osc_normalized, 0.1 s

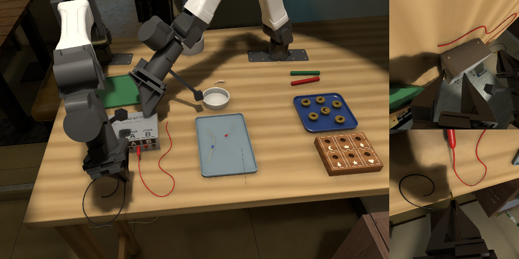R 595 -115 59, 41 25 -88, -19 96 19, 8. L 384 -94 46, 58 -57 -58, 75 9 65, 41. Camera 982 73 620, -68 -5 -73, -3 100 -5

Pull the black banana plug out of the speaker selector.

[-0.015, -0.004, 0.006, -0.004, 0.016, 0.000, 0.90, 0.000, 0.000, 0.000, 0.000, 0.000, 0.000, -0.07]
